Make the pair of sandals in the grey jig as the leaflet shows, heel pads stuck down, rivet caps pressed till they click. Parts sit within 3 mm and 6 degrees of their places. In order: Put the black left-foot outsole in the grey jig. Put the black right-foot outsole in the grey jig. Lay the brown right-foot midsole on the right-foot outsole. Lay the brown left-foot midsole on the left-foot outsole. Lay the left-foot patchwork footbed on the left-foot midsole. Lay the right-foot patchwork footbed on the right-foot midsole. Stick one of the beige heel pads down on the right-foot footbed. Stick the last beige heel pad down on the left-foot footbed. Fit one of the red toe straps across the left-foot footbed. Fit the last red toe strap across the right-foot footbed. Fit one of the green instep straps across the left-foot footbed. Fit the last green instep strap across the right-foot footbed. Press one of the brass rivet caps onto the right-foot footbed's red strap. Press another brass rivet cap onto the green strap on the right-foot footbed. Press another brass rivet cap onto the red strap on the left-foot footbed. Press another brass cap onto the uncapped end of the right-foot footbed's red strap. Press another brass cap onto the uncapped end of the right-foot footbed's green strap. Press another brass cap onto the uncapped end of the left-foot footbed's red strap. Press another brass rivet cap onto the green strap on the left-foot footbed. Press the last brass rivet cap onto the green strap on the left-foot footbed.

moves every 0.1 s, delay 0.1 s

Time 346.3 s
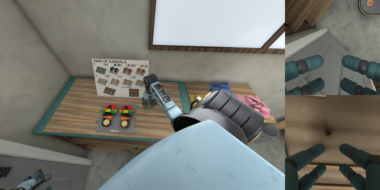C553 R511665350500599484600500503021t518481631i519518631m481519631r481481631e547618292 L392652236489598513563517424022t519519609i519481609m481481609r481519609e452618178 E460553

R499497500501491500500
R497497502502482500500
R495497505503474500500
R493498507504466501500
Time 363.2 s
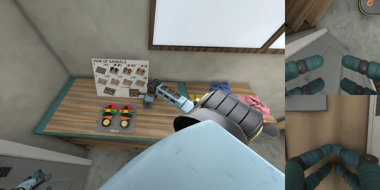C553 R507672357481598502506499600000t518493630i519506631m481513631r481490630e568609300 L392652236489598513563517424022t519519609i519481609m481481609r481519609e452618178 E460553

R501498498500500503500
R502494498500500506500
R502493499500500509500
R503494499500500511500
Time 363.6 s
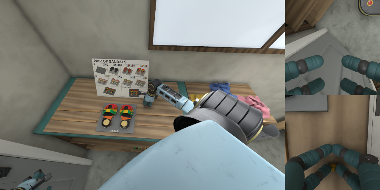C553 R507671357476597502506500600000t518493630i519506631m481512631r481490630e570609298 L392652236489598513563517424022t519519609i519481609m481481609r481519609e452618178 E460553

R503496499501500512500
R503497499501500513500
R503497500501500514500
R503498500501500514500
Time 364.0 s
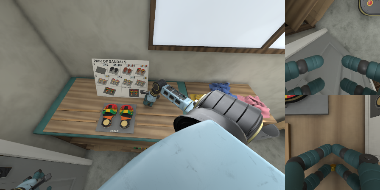C553 R507670357463593502506500600000t518493630i519506631m481512631r481490630e573609295 L392652236489598513563517424022t519519609i519481609m481481609r481519609e452618178 E460553

R503498499501500514500
R503498499501500514500
R504498499501501514500i500497498
R504498499501501514500t500502499
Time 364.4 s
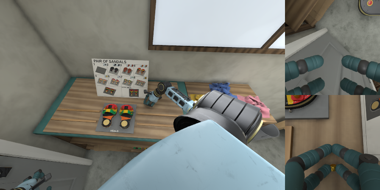C553 R508669357449586503506500600000t518493630i519506631m481512631r481490630e575609291 L392652236489598513563517424022t519519609i519481609m481481609r481519609e452618178 E460553

R504499499501501514500
R503499499502500514500
R503499499502500514500
R503499499501500514500
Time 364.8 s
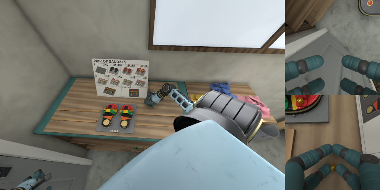C553 R508669357437577504506500600000t518493630i519506630m481512631r481490630e575610287 L392652236489598513563517424022t519519609i519481609m481481609r481519609e452618178 E460553

R503499499501500514500
R503500499501500514500
R504499499501500514500
R503499499501500514500
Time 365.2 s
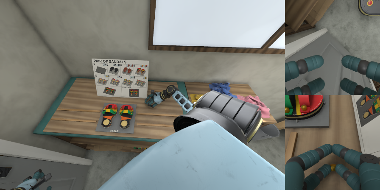C553 R509668357425566504506500600000t518493630i519506630m481512631r481490630e574611285 L392652236489598513563517424022t519519609i519481609m481481609r481519609e452618178 E460553

R503499498501500514500
R503500498501500514500
R503500499501501514500
R503500499501500514500
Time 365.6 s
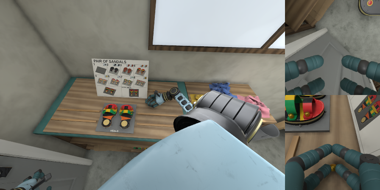C553 R510668357416554505506500600000t518493630i519506630m481512631r481490630e571613284 L392652236489598513563517424022t519519609i519481609m481481609r481519609e452618178 E460553

R503500499501500513500
R503500499501500513500
R503500499501501514500
R503500499501501514500
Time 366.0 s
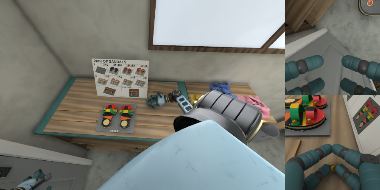C553 R511668357409541505506500600000t518493630i519506630m481512631r481490630e568614284 L392652236489598513563517424022t519519609i519481609m481481609r481519609e452618178 E460553

R502500498501500514500
R503501498501500513500
R502501499501500512500
R502501499501500511500
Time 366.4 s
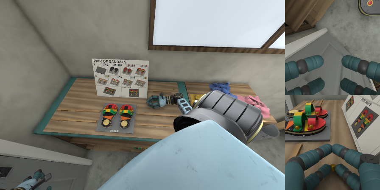C553 R511668357404527506506500600000t518493630i519506630m481512631r481490630e565615287 L392652236489598513563517424022t519519609i519481609m481481609r481519609e452618178 E460553

R502502499501500509500
R502503499501500507500
R501503499
hold
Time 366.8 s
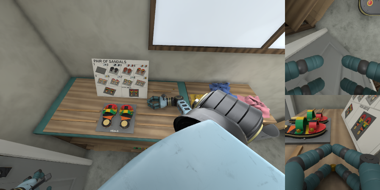C553 R512669357402518506506500600000t518493630i519506630m481512631r481490630e562615291 L392652236489598513563517424022t519519609i519481609m481481609r481519609e452618178 E460553

R500501499500500501500
hold
hold
hold
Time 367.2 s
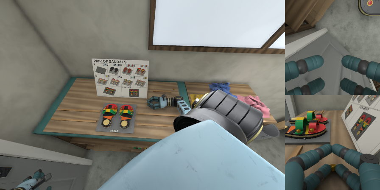C553 R512669357402517506506500600000t518493630i519506630m481512631r481490630e562615292 L392652236489598513563517424022t519519609i519481609m481481609r481519609e452618178 E460553

R500501499
R500502499
hold
hold
hold
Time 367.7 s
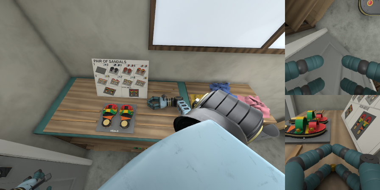C553 R512670357402517506506500600000t518493630i519506630m481512631r481490630e561615292 L392652236489598513563517424022t519519609i519481609m481481609r481519609e452618178 E460553

hold
Rt500500499i500498499m500496499r500503499
Rt500495500i500505500m500501499r500498500
Rt500490501i500511501m500505500r500493501
Rt500489501i500513501m500507500r500491500
hold
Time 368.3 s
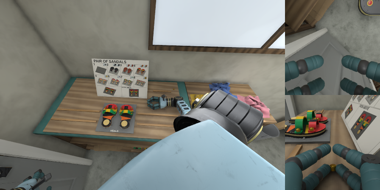C553 R512670357402517506506500600010t518486631i519512631m481514631r481487631e561615292 L392652236489598513563517424022t519519609i519481609m481481609r481519609e452618178 E460553

Rt500497500i500505500r500496500
hold
hold
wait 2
R501495499
